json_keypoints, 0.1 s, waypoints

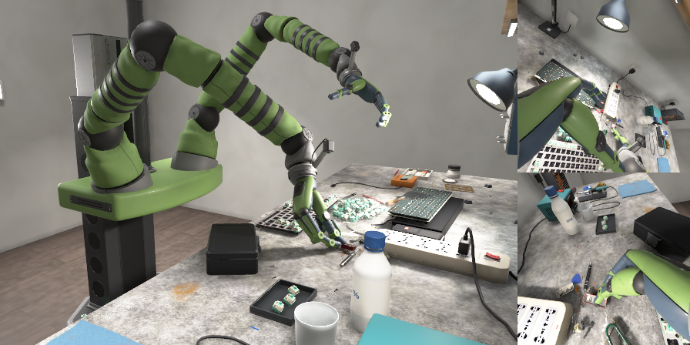R 759 -218 15, 63 12 -76, -16 -95 -28, 0, tips 17 32 146, 16 46 143, 6 35 75. L 710 33 279, 3 -91 -42, -87 -23 43, 118, tips 15 27 141, 23 -110 144, 6 -110 144. Camera 1005 -985 345, -48 85 -22, 87 50 1
{"right": {"points": [683.3, -231.9, 106.6, 761.1, -208.3, 17.7, 757.8, -227.2, 12.1], "thumb": [17.0, 31.6, 146.3], "index": [16.1, 46.0, 142.6], "middle": [6.2, 35.2, 74.5]}, "left": {"points": [706.1, 142.3, 329.7, 649.3, 17.7, 309.1, 770.0, 48.9, 249.8], "thumb": [15.1, 27.5, 140.9], "index": [23.2, -110.2, 143.8], "middle": [6.1, -110.3, 143.7]}}

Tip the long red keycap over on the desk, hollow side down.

{"right": {"points": [682.8, -231.7, 132.1, 760.7, -208.5, 43.3, 757.3, -228.3, 37.5], "thumb": [15.5, 35.8, 146.4], "index": [16.1, 44.3, 142.2], "middle": [6.8, 35.2, 70.8]}, "left": {"points": [705.7, 141.8, 329.8, 648.9, 17.3, 309.2, 769.7, 48.5, 250.0]}}
